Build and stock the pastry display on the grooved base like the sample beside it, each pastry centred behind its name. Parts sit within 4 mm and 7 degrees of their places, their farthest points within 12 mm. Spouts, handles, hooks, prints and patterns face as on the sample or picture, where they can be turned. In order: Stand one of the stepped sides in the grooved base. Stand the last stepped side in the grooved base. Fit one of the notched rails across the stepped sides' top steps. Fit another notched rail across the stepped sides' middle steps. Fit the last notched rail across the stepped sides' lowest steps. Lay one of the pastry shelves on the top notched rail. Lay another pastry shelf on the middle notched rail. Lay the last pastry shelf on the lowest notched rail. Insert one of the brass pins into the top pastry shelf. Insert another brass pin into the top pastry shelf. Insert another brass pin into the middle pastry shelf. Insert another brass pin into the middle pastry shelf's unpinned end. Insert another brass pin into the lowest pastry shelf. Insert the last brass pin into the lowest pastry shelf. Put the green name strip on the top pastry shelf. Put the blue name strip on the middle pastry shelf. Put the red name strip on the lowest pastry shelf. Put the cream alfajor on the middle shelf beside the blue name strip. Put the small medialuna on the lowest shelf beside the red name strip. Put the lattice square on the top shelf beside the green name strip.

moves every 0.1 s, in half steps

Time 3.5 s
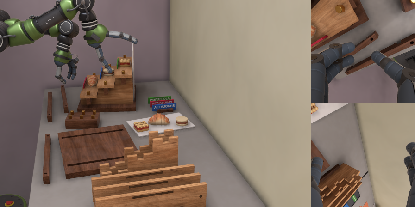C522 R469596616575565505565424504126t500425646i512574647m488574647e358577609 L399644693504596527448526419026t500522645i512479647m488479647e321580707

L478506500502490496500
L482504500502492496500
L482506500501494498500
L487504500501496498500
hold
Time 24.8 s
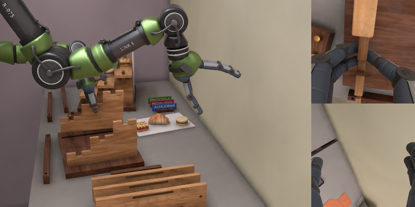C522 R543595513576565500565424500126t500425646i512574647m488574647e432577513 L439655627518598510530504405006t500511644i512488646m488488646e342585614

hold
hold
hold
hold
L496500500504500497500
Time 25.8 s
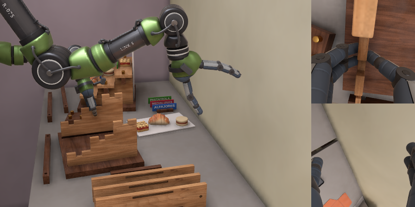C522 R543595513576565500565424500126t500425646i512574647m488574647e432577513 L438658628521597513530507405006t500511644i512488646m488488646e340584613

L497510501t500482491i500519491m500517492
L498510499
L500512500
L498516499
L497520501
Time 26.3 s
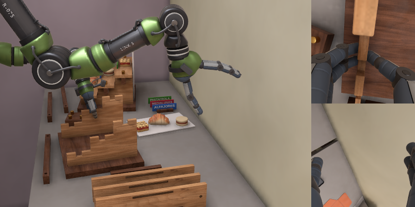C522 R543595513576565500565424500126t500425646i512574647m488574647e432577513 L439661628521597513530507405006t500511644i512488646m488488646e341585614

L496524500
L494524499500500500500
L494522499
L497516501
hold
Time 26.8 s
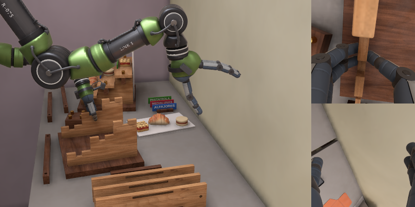C522 R543595513576565500565424500126t500425646i512574647m488574647e432577513 L438663628522597514530506405006t500511644i512488646m488488646e341585614

L497506501
L497498501t500480491i500517493m500517494
L497498501
L497498501
hold
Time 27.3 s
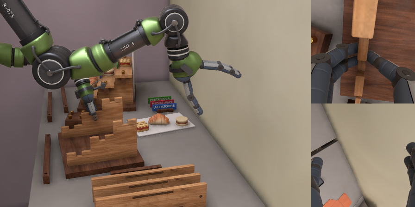C522 R543595513576565500565424500126t500425646i512574647m488574647e432577513 L438663628521597514530507405006t500511644i512488646m488488646e341585614

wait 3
Lt500490496i500509497m500509497
Lt500501500i500501500m500501500
Lt500501500i500499500m500499500
Lt500502500i500497500m500497500
Lt500503500i500496500m500496500
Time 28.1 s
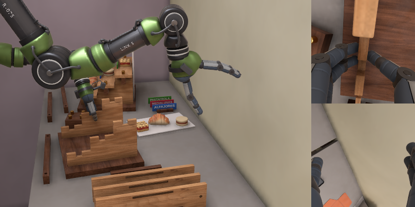C522 R543595513576565500565424500126t500425646i512574647m488574647e432577513 L438663628522597514530507405010t500513645i512486647m488487647e341585614

Lt500506500i500495500m500494500
Lm500496500
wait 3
Lt500501501
hold
hold
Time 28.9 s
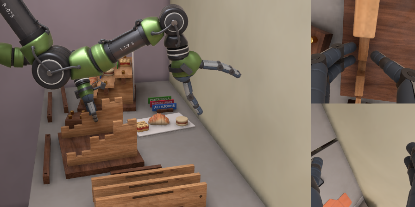C522 R543595513576565500565424500126t500425646i512574647m488574647e432577513 L438663628522597514530507405022t500520646i512481647m488481647e341585614

L495486497t500506500i500493500m500493500
L491468496
L486444487499498497500
L482430478496494494500
L482428460491486487500
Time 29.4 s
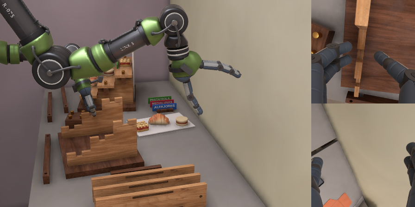C522 R543595513576565500565424500126t500425646i512574647m488574647e432577513 L436654625523596513532505406035t500526646i512474647m488474647e337583613

L478440445484480479500
L477462433479474474500
L474486430477472475500
L471508432474470476500
L470524439473468478500
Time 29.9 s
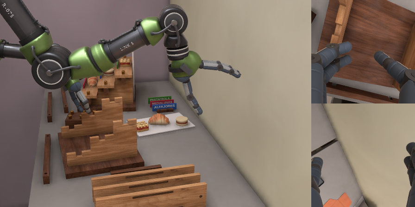C522 R543595513576565500565424500126t500425646i512574647m488574647e432577513 L432649611538593504549484414035t500526646i512474647m488474647e321577616

L468536447472466480500
L468544456475464483500
L470546465478464487500
L472542475480466490500
L477536484484470497500
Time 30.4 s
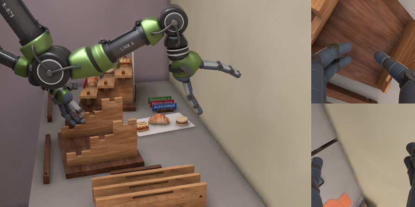C522 R543595513576565500565424500126t500425646i512574647m488574647e432577513 L426658602547589499566464434035t500526646i512474647m488474647e315573631

L481528489487474498500
L487520489489476499500
L487516489490478502500
L486516491491476505500
L484516492492474507500
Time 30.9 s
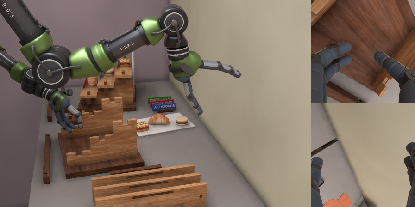C522 R543595513576565500565424500126t500425646i512574647m488574647e432577513 L424662600546589500577460450035t500526646i512474647m488474647e320573644

L479518488492470512500
L475518483492466516500
L469516476495464520500
L466512470498462523500
L462508464499460524500
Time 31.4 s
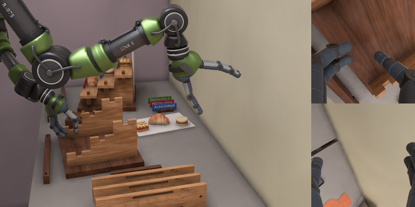C522 R543595513576565500565424500126t500425646i512574647m488574647e432577513 L418665596533594506591469473035t500526646i512474647m488474647e334576656

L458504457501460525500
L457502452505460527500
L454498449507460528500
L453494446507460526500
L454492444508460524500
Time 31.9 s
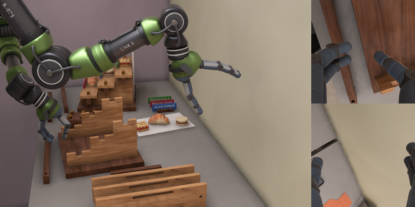C522 R543595513576565500565424500126t500425646i512574647m488574647e432577513 L408666586512598515599487501035t500526646i512474647m488474647e350581652

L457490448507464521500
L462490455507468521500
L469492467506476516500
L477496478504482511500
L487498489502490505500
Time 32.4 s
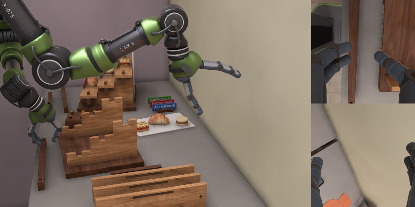C522 R543595513576565500565424500126t500425646i512574647m488574647e432577513 L401664578497598520598499520035t500526646i512474647m488474647e357585641

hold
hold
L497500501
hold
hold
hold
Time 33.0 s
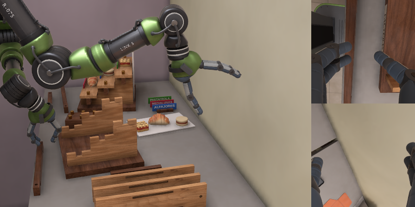C522 R543595513576565500565424500126t500425646i512574647m488574647e432577513 L401664578496598520598500521035t500526646i512474647m488474647e357586640

L496500489
L494500477
L490500457
L487500445
L485498435
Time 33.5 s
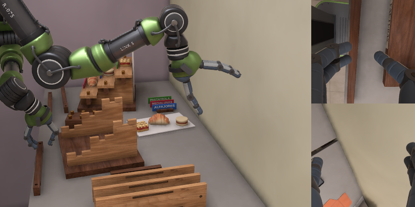C522 R543595513576565500565424500126t500425646i512574647m488574647e432577513 L399664571496598520598499521035t500526646i512474647m488474647e360587636

L485498435
L486498446
L489498459
L493500479
hold
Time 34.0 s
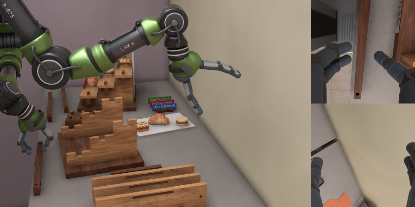C522 R543595513576565500565424500126t500425646i512574647m488574647e432577513 L397664561496598521598499521035t500526646i512474647m488474647e363588627

hold
hold
L496514505
L494528508499500502500
L494546513
L493554514
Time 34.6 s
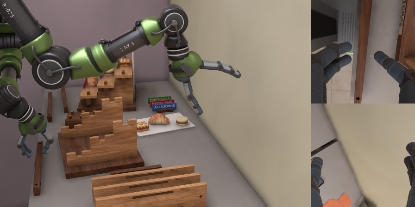C522 R543595513576565500565424500126t500425646i512574647m488574647e432577513 L397668562495598520598500521035t500526646i512474647m488474647e363588627

L493556514
L494552513
L496546509
L496538507
L497524505
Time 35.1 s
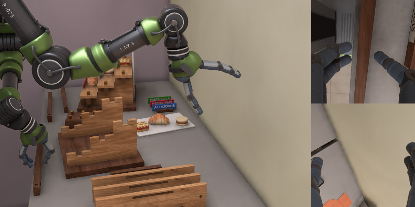C522 R543595513576565500565424500126t500425646i512574647m488574647e432577513 L396679564495598520598501521035t500526646i512474647m488474647e363588625

hold
hold
hold
L499502502500498500500t500495500i500505500m500505500
L499506502i500506500m500506500
L499506502501498498500t500494500i500506500m500506500
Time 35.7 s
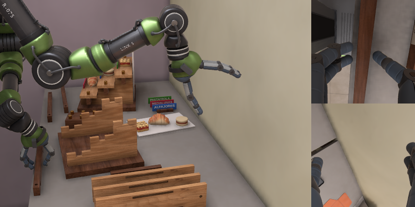C522 R543595513576565500565424500126t500425646i512574647m488574647e432577513 L396681565495598520598501522028t500523646i512478647m488478647e364588624

Lt500494500i500506500m500506500
Lt500494500i500506500m500506500
L497498501t500494500i500506500m500506500
Lt500499499i500502499m500502499
Lt500491496i500508497m500507497
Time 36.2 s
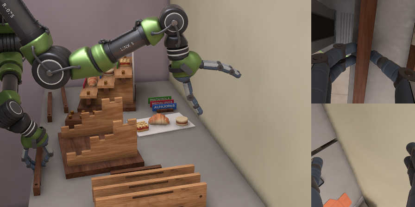C522 R543595513576565500565424500126t500425646i512574647m488574647e432577513 L396681565496598521597500522017t500518646i512483648m488483648e364588624

Lt500483492i500513494m500513494
L497496501t500477489i500518493m500518493
L497484501t500479490
L497470501i500517493m500517493
L500456500
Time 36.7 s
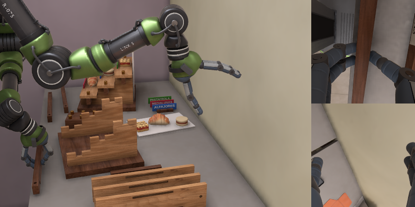C522 R543595513576565500565424500126t500425646i512574647m488574647e432577513 L396679565496598520598500522014t500515644i512484647m488484647e363588625

L501448503
L510444507
L520440514500498500500
L540432528
L558424541499496502500
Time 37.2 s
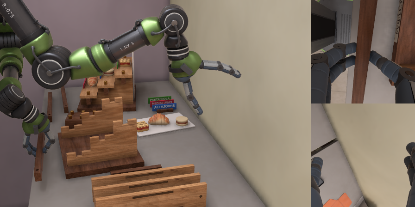C522 R543595513576565500565424500126t500425646i512574647m488574647e432577513 L398669566495598520597500523014t500515644i512484647m488484647e362587630

L576420550499496502500
L588422556501496503500
L597428556502496501500
L602434556504496502500
L603434557503496499500
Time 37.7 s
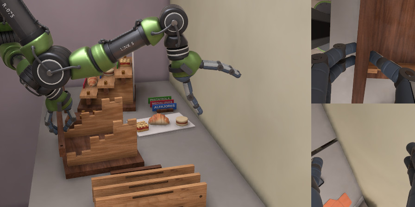C522 R543595513576565500565424500126t500425646i512574647m488574647e432577513 L418652578492598520597503526014t500515644i512484647m488484647e356587632

L603434557503496499500
L600430560
L597428561501498498500
L595428564
L597434565498498499500
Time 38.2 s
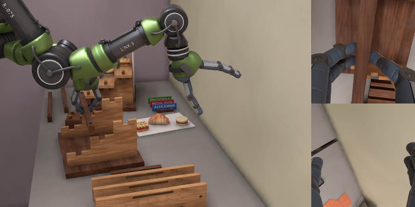C522 R543595513576565500565424500126t500425646i512574647m488574647e432577513 L440637591491598520596503528014t500515644i512484647m488484647e358588625

L604450566498498499500
L609468564499496502500
L601494558
L587514549
L555530533
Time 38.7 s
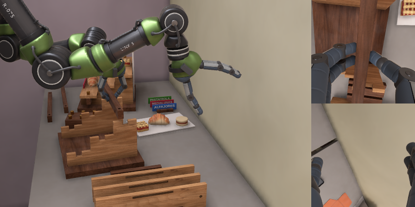C522 R543595513576565500565424500126t500425646i512574647m488574647e432577513 L462632603489598519595505530014t500515644i512484647m488484647e370588618

L527532518
L506524505t500481491i500518492m500518492
hold
L497504501498500499500
hold
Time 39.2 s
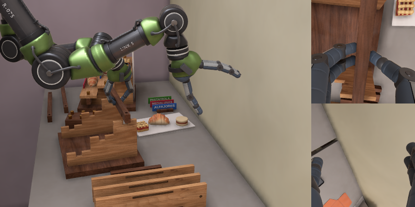C522 R543595513576565500565424500126t500425646i512574647m488574647e431577513 L465636606490598519595504530014t500515644i512484647m488484646e372588618

hold
L498498499
L498500499503500499500
L497504501504500500500
L497510501506500501500
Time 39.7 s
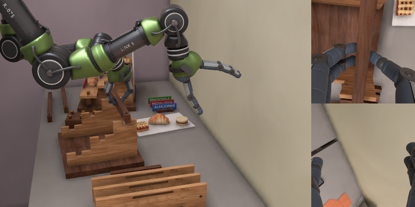C522 R543595513576565500565424500126t500425646i512574647m488574647e432577513 L465637606490598520595504530014t500515644i512484647m488484646e372588618

L497516501
L497520501504500502500
L497520501
L499518502
L497514501
